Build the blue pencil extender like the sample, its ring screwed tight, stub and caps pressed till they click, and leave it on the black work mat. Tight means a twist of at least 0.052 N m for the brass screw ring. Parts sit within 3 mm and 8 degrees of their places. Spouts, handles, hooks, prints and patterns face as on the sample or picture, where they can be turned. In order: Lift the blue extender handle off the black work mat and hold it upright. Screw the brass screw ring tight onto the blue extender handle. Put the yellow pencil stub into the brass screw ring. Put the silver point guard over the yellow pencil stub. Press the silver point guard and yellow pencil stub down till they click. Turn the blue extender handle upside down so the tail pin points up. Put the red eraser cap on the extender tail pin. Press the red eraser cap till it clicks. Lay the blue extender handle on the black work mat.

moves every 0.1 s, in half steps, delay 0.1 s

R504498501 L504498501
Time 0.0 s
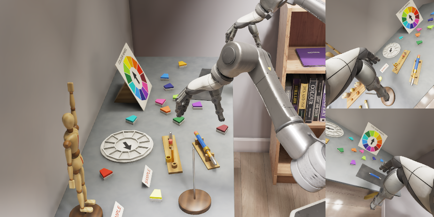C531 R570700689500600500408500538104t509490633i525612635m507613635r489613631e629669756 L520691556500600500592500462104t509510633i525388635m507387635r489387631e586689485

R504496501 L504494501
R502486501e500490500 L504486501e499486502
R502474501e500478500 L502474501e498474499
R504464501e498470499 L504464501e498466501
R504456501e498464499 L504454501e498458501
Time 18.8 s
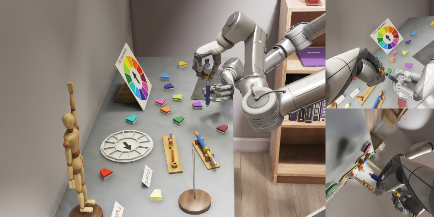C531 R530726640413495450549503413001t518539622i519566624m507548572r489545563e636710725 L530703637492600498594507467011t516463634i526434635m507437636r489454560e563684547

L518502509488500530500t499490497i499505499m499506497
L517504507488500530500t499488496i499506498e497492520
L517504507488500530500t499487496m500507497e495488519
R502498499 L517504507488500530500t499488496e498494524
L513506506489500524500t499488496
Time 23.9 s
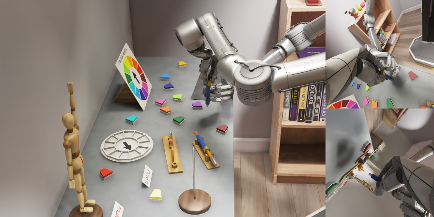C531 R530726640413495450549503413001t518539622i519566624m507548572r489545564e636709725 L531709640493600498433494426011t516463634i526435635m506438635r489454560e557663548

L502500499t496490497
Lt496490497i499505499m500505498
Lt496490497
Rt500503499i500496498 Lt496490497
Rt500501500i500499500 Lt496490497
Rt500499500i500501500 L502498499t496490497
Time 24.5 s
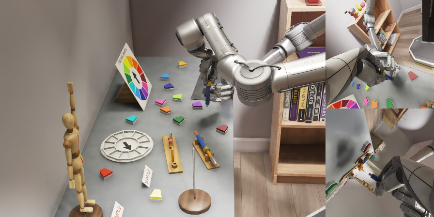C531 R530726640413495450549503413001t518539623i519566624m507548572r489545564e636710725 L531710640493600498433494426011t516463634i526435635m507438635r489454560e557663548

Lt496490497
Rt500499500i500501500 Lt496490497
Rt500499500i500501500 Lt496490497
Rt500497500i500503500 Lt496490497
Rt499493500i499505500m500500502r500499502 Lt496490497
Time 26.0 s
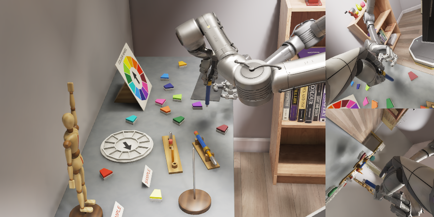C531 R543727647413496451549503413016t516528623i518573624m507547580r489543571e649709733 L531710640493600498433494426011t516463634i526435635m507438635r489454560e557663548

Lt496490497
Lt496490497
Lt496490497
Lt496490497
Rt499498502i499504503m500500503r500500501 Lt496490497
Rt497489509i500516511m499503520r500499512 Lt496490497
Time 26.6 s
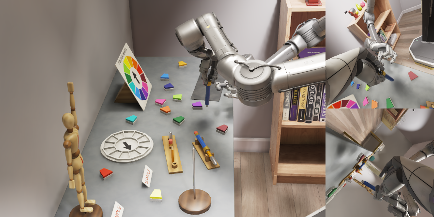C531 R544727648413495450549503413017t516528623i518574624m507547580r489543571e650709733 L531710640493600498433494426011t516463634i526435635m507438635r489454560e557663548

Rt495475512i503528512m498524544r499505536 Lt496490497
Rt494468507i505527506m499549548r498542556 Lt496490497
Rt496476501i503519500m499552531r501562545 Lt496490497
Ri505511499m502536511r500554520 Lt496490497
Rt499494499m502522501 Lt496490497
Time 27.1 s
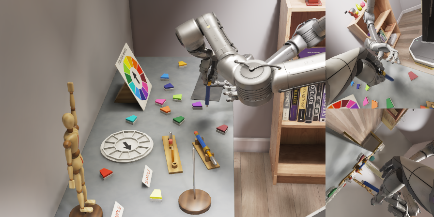C531 R544727648413495450549503413094t509494634i521610635m505597636r489591633e650709733 L531710640493600498433494426011t516463634i526435635m507438635r489454560e557663548

Rr500515498 Lt496490497
R502498499499500498500t500503500i501499500m500500499r500502499 Lt496490497
R502498499486502482500t501508500i500496500m500492499r500496499 L500508494501500498500t496490497
R501496498471506461500t502510501i500494500m500489500r500490500 L497520489t496490497
R499496498460508443500t502510500i500494499m500489500r500490500 L496528484503500497500t496490497
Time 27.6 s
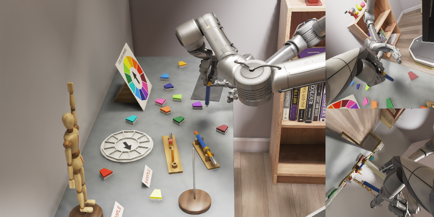C531 R544727648413500452548493413093t510496633i525605637m507605635r489605631e650710733 L531711639494600498433494426011t516463634i526435635m507438635r489454560e557665548

R497494497451508435500t502510500m500489500r500489500 L496528484503500497500t496490497
R495496496446510433500t502511500i500494499m500489500r500489500 L496526484501500496500t496490497
R494496498444510433500t502510500i500492500m500490500r500489500 L495526486501500496500t496490497
R492498500441508434500t502511500i500490500m500490500r500489500 L498516491t496490497
R489500501441508436500t502511500i500490500m500489500r500489500 L501504496t496490497
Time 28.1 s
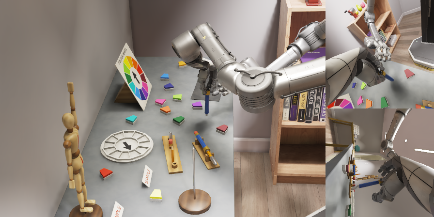C531 R542727648419531451517431429063t512512634i525595636m507588635r489587631e653714730 L529719636497600500433498425011t516463634i526435635m507438635r489454560e558669546

R489502501440510438500t502510501i500490500m500489500r500490500 L502498499500500500500t496490497
R489500501438510437500t501509501i500490500m500489500r500495500 Lt496490497
R489502501436508439500t501509500i500489500m500495500r500495500 Lt496490497
R487504503435508443500t501503500i500489500m500496500r500496500 Lt496490497
R487506503434510445500t501503500i500494500 Lt496490497
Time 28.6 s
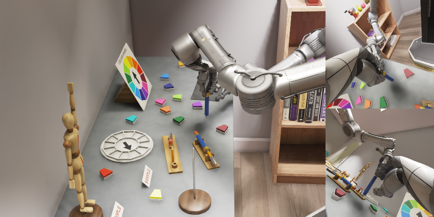C531 R540729648437541433463409479032t515528634i525578636m506573635r489575632e657721723 L530719636497600500433498425011t516463634i526435635m507438635r489454560e558669547

R489506501434510445500t500500499i500499500m500499500 Lt496490497
R491506502432508446500t501506499i500498499m500498499 Lt496490497
R491506502429508447500t500501500i500498500m500500499 Lt496490497
R494506500429508449500m500501500 Lt496490497
R496508501428508451500 Lt496490497
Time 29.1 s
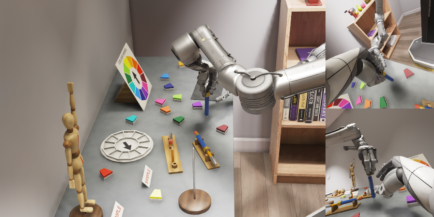C531 R537730648449520416423445533025t515531634i525572635m506571635r489573631e665734706 L530719636497600500433498425011t516463634i526435635m507438635r489454560e558669547

R498506501433508457500m500500501 Lt496490497
R499504498440506463500 Lt496490497
R492502483463504475500 Lt496490497
R482498468 Lt496490497
R476496460 Lt496490497
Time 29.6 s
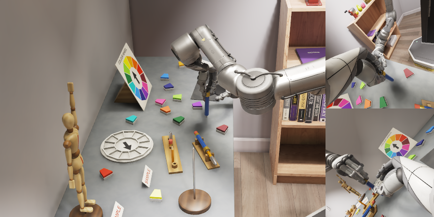C531 R535730645448494415415493552026t515530634i525572636m506572636r489573631e669742680 L530719636497600500433498425011t516463634i526435635m507438635r489454560e558669547

R476496460 Lt496490497
R484496469 Lt496490497
R489496478t500501500i500498500m500498500r500498500 Lt496490497
R497496489t500503499i500497499m500498499 Lt496490497
Rt500501500i500498500m500499500 Lt496490497
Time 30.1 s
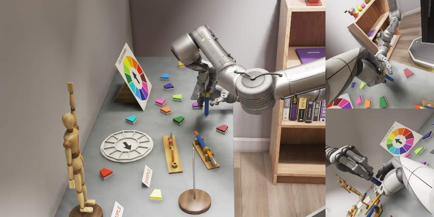C531 R530730637448495415415493552024t515530634i525571636m506571636r489572631e665742672 L529719636497600500433498425011t516463634i526435635m507438635r489454560e558669547

Rt500501500 Lt496490497
Lt496490497
Lt496490497
Lt496490497
Lt496490497
Lt496490497
R502498501 Lt496490497
R501500502 Lt496490497
Lt496490497
R502498501 Lt496490497
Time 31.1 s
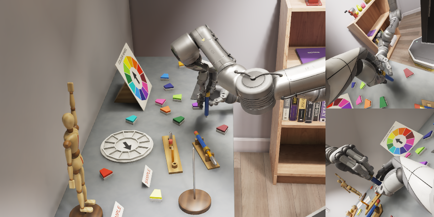C531 R530730637448495415415493552022t515532634i525570636m506570636r489571631e665742672 L529719636497600500433498425011t516463634i526435635m507438635r489454560e558669547

Lt496490497
Lt496490497
R504498499499500502500 Lt496490497
R504496499499500504500 Lt496490497
R502496501501502504500 Lt496490497m500504498
Lt496490497
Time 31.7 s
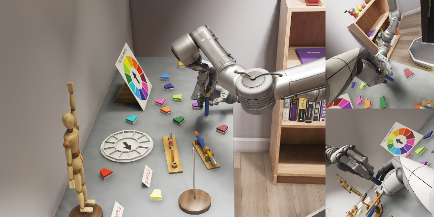C531 R530730637448494415416491553022t515532634i525570636m506570636r489571631e665742673 L529719636497600500433498425011t516463634i526435635m507438635r489454560e558669547

R502498499499500502500 Lt496490497
Ri500498500m500498500r500498500 Lt497492498i499504499m500504499
Rt501504501i500494500m500494500r500495500 Lt497492498
Rr500495500 Lt497492498
Rt501505500i500494500m500494500r500495500 Lt497492497
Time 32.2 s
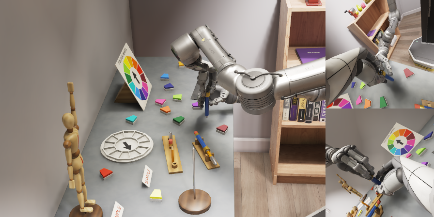C531 R530730637448494415416491553015t516534635i525565636m506565636r489566631e665742674 L529719636497600500433498425012t516464634i526435635m507437636r489454560e558669547

Rt501506500i500494500m500494500r500495500 Lt497492497
Rt500502499i500498499m500494499r500495500 Lt497492497
Rt500503499i500497499m500498499r500494500 Lt497492498
Rt501512496i499493497m500498498r500493500 Lt497492498
Rt502521493i498488496m500496498 Lt497492498
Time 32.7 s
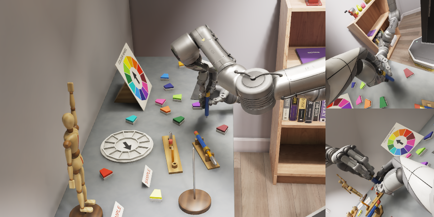C531 R530730637448494415416491553010t516535635i525562636m507561635r489559632e665742674 L529719636497600500433498425012t516464634i526435635m507437636r489454560e558669547

Rt503528489i498485494m500493497r500495498 Lt497492498
Rt503527490r500494497 Lt497492498
Rt503526490m499494497 Lt497492498
Rt503526490r500495498 Lt497492498
Rt503526490 Lt497492498
Rt503526490 Lt497492498
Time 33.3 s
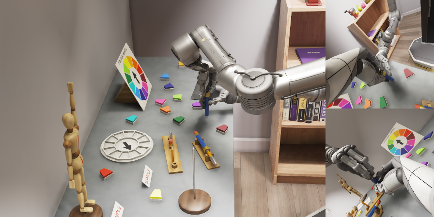C531 R530730637448494415416491553008t516536634i526561636m506560635r489558632e665742674 L529719636497600500433498425011t516463634i526434635m507437636r489454560e558669547

Rt503526490m500495498 Lt497492497
Rt503526490 Lt497492497
Rt503526490 L502498499500504500500t497493498
Rt503526490 L502498499500528500500t497493498
Rt503526490 L502498501498556499500t497494498i499504499
Rt503526490r500494497 L501498502496572499500t497494498
Rt503526490 L503498503496574501500t498494498i500503498m500503498
Rt503526490 L504496501498552501500t499498499i500501499m500501499
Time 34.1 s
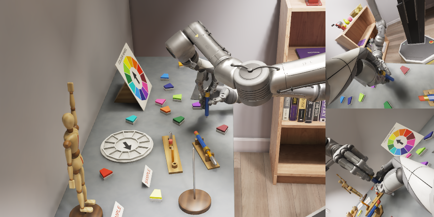C531 R530730637448494415416491553008t516536634i526561636m506560635r489558632e665742674 L529719636498600500409498459012t516464634i526435635m507437636r489454560e558666562

Rt503526490r500495498 L505496497498524501500t500499500i500499500m500499500
Rt503526490 L503496497498496499500t500501500
Rt503526490 L501498496500470500500i500499500m500499500
Rt503526490 L501500498502440501500t500501500i500499500m500499500e499514435
Rt503526490 L501500498504414501500t500503500i500497500m500497500
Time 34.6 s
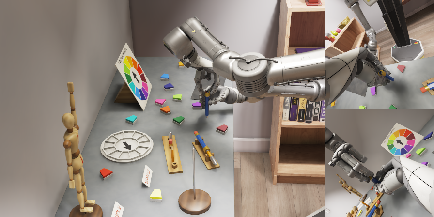C531 R530730637448494415416491553008t516536634i526561636m506560635r489558632e665742674 L530719636497600500408497460015t516465634i526433635m507435636r489454560e557666558

Rt503526490 L501498496504400501500t499506500i499493500m500492500r500501503
Rt503526490r500494497 L504498495504396501500i499493500m500491499r500501506
Rt503526490 L505498497506396502500i500497500m500495499r500501506
Rt503526490 L502498499506396502500i500501500m500499500r500501506
Rt503526490 L504498499506396502500m500501500r500501505
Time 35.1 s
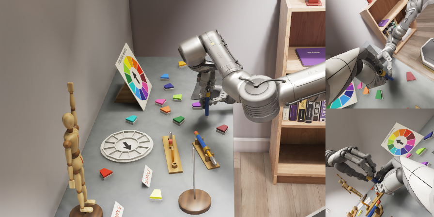C531 R530730637448494415416491553008t516536634i526561635m506560635r489558632e665742674 L529719635497600498476497403028t515471634i526426635m507426635r489455566e561673533

Rt503526490 L504498501508396502500r500501504
Rt503526490i496485494 L506500502508398502500m500501500
Rt503526490 L506498502506396502500
Rt503526490r500495498 L506498502504396501500
Rt503526490 L504498501503396503500t500499500i500501500m500501500
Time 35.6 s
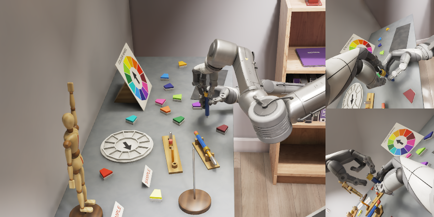C531 R530730637448494415416491553008t516537634i524562636m506560635r489558631e665742674 L529719635499600499565501424027t515471634i525427635m507428635r489456571e567686532

Rt503526490 L504496501503396503500t500498500
Rt503526490 L506496502503402503500t500493498i500503499m500503499r500500499
Rt503526490 L506496502501434502500t500501500i500499500m500499500r500500501
Rt503526490 Lt500498500i500501500m500501500r500501500
Rt503526490 L502498499498494501500t500495499i500503500m500503499r500500497
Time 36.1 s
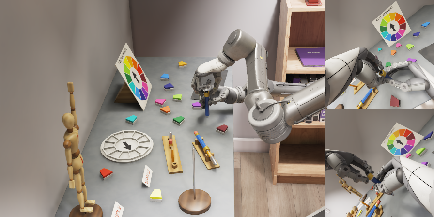C531 R530730637448494415416491553008t516537634i524562636m506560635r489558631e665742674 L530719635498600501599502489021t516467633i525429635m507430635r489456571e569695547

Rt503526490 Lt501490498i499505499m500505499
Rt503526490i498485494 L502498501t499503501i500499501m500499501r500500501
Rt503526490
Rt502526490 Lt499507502m500497501
Rt502526490 Lt500503500
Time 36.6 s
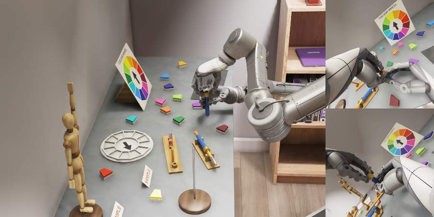C531 R530730637448494415416491553008t516537634i524562636m506560635r489558631e665742674 L530719635498600500600502491023t515468634i525429636m507430635r489457571e569695549

Rt502526490 L502500501t501496500i500505500m500504500
Rt502526490 L503502503497500497500t501493500i500507500m500505500
Rt502526490 L503502505495500495500t501495500i500507499m500505500
Rt502526490 Lt501495500i500502499m500505500
Rt502526490r500495497 L502500501501520498500t500499500m500505500
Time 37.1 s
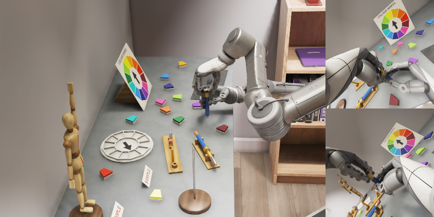C531 R530730637448494415416491553008t516537634i524562636m506560635r489558631e665742674 L530719636500600498600500491014t516465635i526434636m507435636r489457571e569695551

Rt502526490 L501500498501562498500m500506500
Rt502526490 L501500498501594498500t501495498i500504499m500501499e488464416
Rt502526490 L502500499501606498500t501490497i499506499m500502498r500499498
Rt502526490r500496498 L502500499501608496500t501486496i499507498m500503497r500500497
Rt502526490 L502500501501608496500t501487496m500505498r500500497
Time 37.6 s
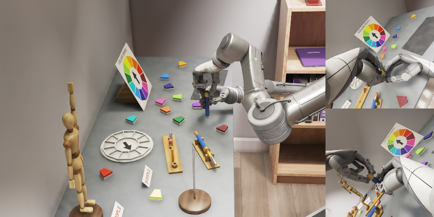C531 R530730637448494415416491553008t516537634i524561636m506560635r489558631e665742674 L530720636500600497571498430012t516464634i526435636m507437635r489456570e566685533

Rt501526490i499486495m500496498 L502498501501606496500t501488496r500500497
Rt501526490 L502498501501608496500t501488496r500500497
Rt501526490 L502498501501606496500t501488497r500500497e475452537
Rt501526490 L501498502501606496500t501488497m499504498r500499497
Rt501526490 L503498503501608496500t501488496r500499497
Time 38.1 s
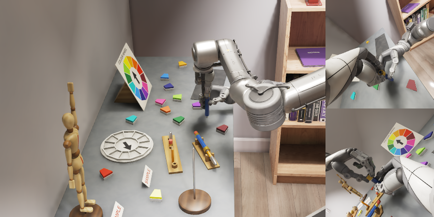C531 R530730637448494415416491553008t516537634i525561636m507560635r488558631e665742674 L529720636499600497490497401011t516464634i526435635m507438635r489456565e561672533

Rt501526490 L505498504499610496500t501488496r500499497
Rt501526490 L505498504497608495500t501488496
Rt501526490 L505498504497608495500t501488496r500499498
Rt501526490 L506498502499590498500t500493498i499504499m500502499r500499500
Rt501526490 L506498500498552499500t500499500i500501500m500501500r500500501
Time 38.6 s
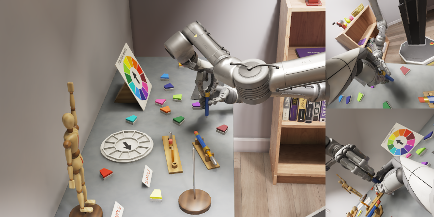C531 R530730637448493415416491553008t516537634i526561636m507560635r488559631e665742674 L529720637500600499408500461011t516463634i526435635m506438635r489455561e558665564

Rt501526490 L505498497498514499500t500501500i500499500m500499500
Rt501526490i497486494 L503498497498484499500
Rt501526490 L502500499498456501500t500500499i500499500m500499500
Rt501526490 L501500498499426502500t500501500i500498500m500498500e496516424
Rt501526490 L501500496501404502500t499504500i500495500m500495500
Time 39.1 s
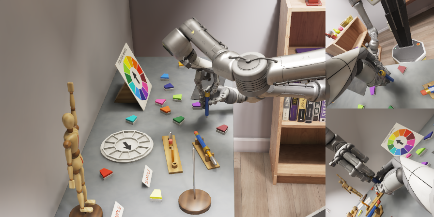C531 R530730637448493415416491553008t516537634i525561636m507560635r488558631e665742674 L530720637500600498411499454015t516466634i526433636m506437635r489455562e557666558

Rt501526490 L504498495501396502500t499506500i500495500m500492500r500501504
Rt501526490 L503498497503396503500r500501506
Rt501526490 L502498499503396503500t500502500r500501506
Rt501526490 L502498499503396503500r500501505
Rt501526490 L504500499503398503500t500499500
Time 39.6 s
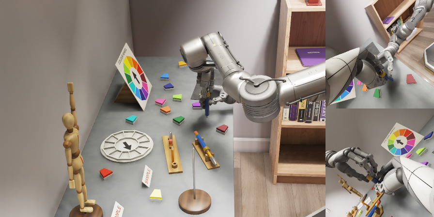C531 R530730637448494415416491553008t516537634i525561636m507560635r488558631e665742674 L529720636500600497486497401028t515472634i526428636m506428635r489456569e561672533

Rt501526490 L504498499503398505500
Rt501526490 L504498501503396505500r500500501
Rt501526490 L504498501503396505500
Rt501526490 L506498502501398504500
Rt500526490 L504498501499396504500t500499500i500501500
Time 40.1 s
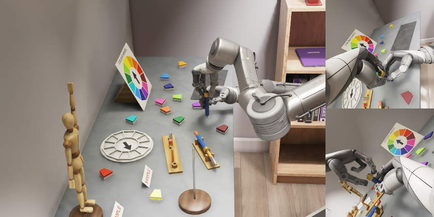C531 R530730637448494415416491553008t516537634i525561636m507560635r488558631e665742674 L530720635501600498572498431027t515471634i526428636m506428635r489457571e565685534

Rt500526490 L503498503499396504500t500494499i499503499m500502499r500500499
Rt500526490 L504498501499414504500t500499500i500501500m501500500r499500500
Rt500526490 L504496501499454504500t500496499i500502499m500502499r500500499
Rt500526490 Lt500502501i500500501m500499501r500500501
Rt500526490 Lm500500501
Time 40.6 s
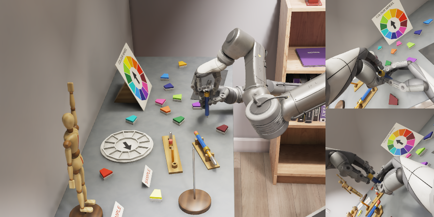C531 R530730637448494415416491553008t516537634i525561636m507560635r488558631e665742674 L530720636500600499600500491021t516467634i526430635m507429634r489457571e567692549

Rt500526490
Rt500526490
Rt500526490
Rt500526490 L502498499t501495500i500505500m500504500
Rt500526490 L503498497501500502500t501494500i500507500m500506500
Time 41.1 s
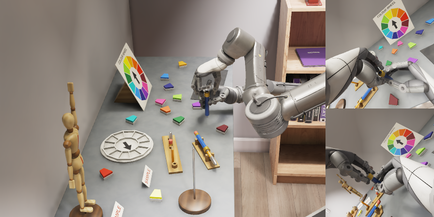C531 R530730637448494415416491553008t516537634i525561636m507560635r488558631e665742674 L530720636500600498600500491024t515470635i526430636m507429636r489457572e567692549

Rt500526490 Lt501494500i500508500m500506500
Rt500526490 Lt501494500i500506499m500506500
Rt500526490 L502498499500520500500t500499500i500502499m500506500
Rt500526490 L502500501498562499500t501495498i499506498m500502499
Rt500526490 L502500499499594498500t501490497i499508498m500502498r500500498e489462418
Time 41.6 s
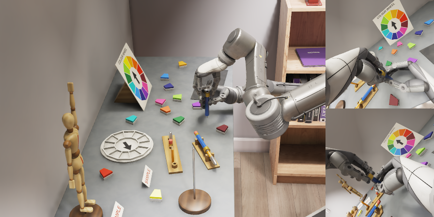C531 R530730637448494415416491553008t516537634i525561636m507560635r488558631e665742674 L530720636499600499598501480014t516466635i526436636m507437637r489457572e567690543

Rt500526490 L502500499499606498500t502486495i498509497m500504497r500500497
Rt500526490 L502498499501608498500t502485495i498509497r500500497
Rt500526490 L502498501501608498500t501486496r500500497
Rt500526490 L502498501501608496500t501487496r500500497
Rt499526490 L502500501499608496500t501487496r500500497
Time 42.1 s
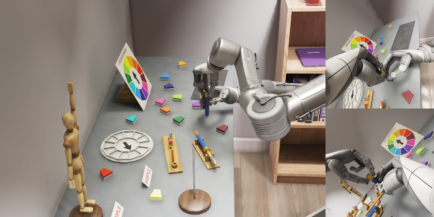C531 R530730637448494415416491553008t516536634i525561635m507560635r488558631e665742674 L530720636498600497539498408012t516464634i526437636m507436635r489457568e563675529

Rt499526490 L500498500499608496500
Rt499526490 L501498502501606496500t501487496r500499497
Rt499526490 L505498504501606496500
Rt499526490 L505498504499608498500t501487496r500499497
Rt499526490 L505496504499608498500
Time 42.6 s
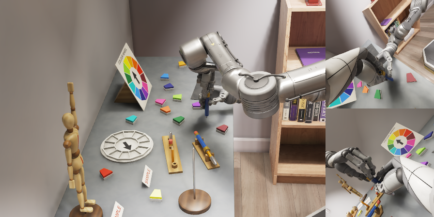C531 R530730637448494415416491553008t516536634i525561635m507560635r488558631e665742674 L529720636498600499445498417012t516464634i526437636m507437635r489456563e557666545

Rt499526490r501495497 L506498502497608497500
Rt499526490 L506498502497590497500t501493498i499505499m500503499
Rt499526490 L506496502496552499500t500499500i500501500m500501500r500500501
Rt499526490r500496498 L506498500498514499500t500501500i500499500m500499500
Rt499526490r500497499 L505498497500486500500
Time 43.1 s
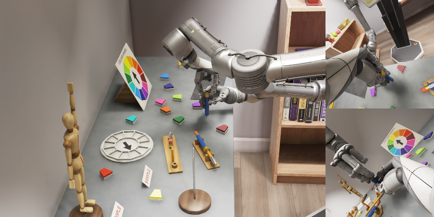C531 R530730637448493415416491553008t516536634i525561636m507560635r489558630e665742674 L530720636499600499403499474014t516466635i527436637m507436635r489455562e557663565

Rt499526490 L503500497499456502500i500498500m500498500
Rt499526490r500496498 L501500498499426502500t500500499e499512421
Rt499526490 L501500498501404502500t499504500i500495500m500495500
Rt499526490 L501498496504396501500t499507499i499492499m500493500r500501504
Rt499526490 L503498497506396502500t499504500i499494499r500501506
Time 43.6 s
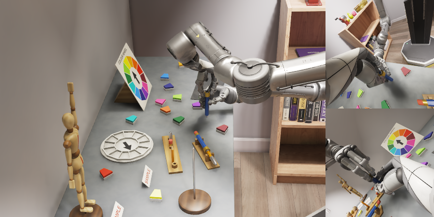C531 R530730637448494415416491553008t516537634i525561636m507560635r489559630e665742674 L530720636498600497434497425021t515469634i527432636m507432635r489455563e558666544

Rt499526490r500497499 L503498497503396503500t500501500r500501506
Rt499526490 L504498499503398503500r500500504
Rt499526490 L504498501506398502500t500499500r500500503
Rt499526490r500496498 L504498501505398504500
Rt499526490 L504498499503396503500
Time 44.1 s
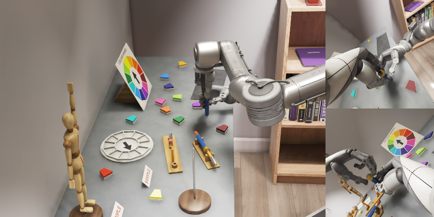C531 R530730637448494415416491553008t516537634i525561636m507561635r489559631e665742674 L530720635500600498514498401028t515472634i526427635m507428635r489457570e561669529

Rt499526490 L504498501503396503500
Rt499526490 L503498503503396505500
Rt499526490 L503496503501396504500t500499500m500501500
Rt499526490 L504496501501396504500t500495499i500503499m500503499r500500499
Rt499526490r500497499 L504498501499414504500t500499500i500501500m500501500r500500501e504528578
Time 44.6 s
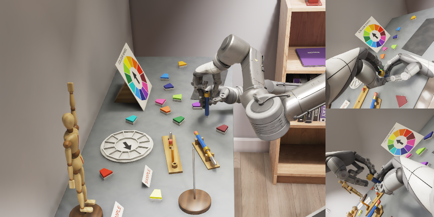C531 R530730637448494415416491553008t516537634i525561636m507560635r489559630e665742674 L530720635500600499589500454027t515471634i526427635m507428635r489457571e565684537

Rt499526490 L504498501499456502500t500499500i500501500m500501500r500500501
Rt499526490 L502498499498486501500t500495499i500502500m500502499r500500499
Rt499526490r500496498 Lt500501500i500499500m499500500r500500499
Rt499526490 Lt500501500i500500501m500499500
Rt499526490 Lm500499501r500500501
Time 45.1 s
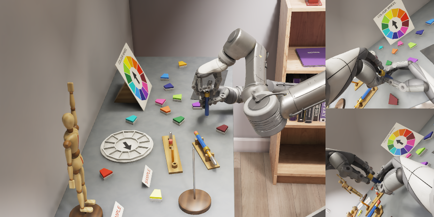C531 R530730637448494415416491553008t516537634i525561636m507561635r489559631e665742674 L530720635499600499600501491022t516468634i526429635m507430635r489457571e565688547

Rt499526490r500497499 Lt500501501i500501500
Rt499526490 L502498501
Rt499526490 Li500504499m500501500
Rt499526490r500496498 L502496501501500502500t501496500i500506500m500505500
Rt499526490 Lt501494500m500505500
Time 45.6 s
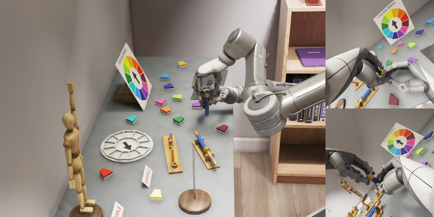C531 R530730637448494415416491553008t516537634i525561636m507561635r489559631e665742674 L530720635499600499600501491022t515469635i526432635m507430635r489457572e565688547

Rt499526490 Li500505500m500505500
Rt499526490 L502498501500506500500t501495500i500501500m500505500
Rt499526490r500497499 L502498501500540500500t500500499m500505500
Rt499526490 L502500501498580499500t500497499i499503499m500501499
Rt499526490 L501500496498602499500t501492498i499506498m500502498r500500499
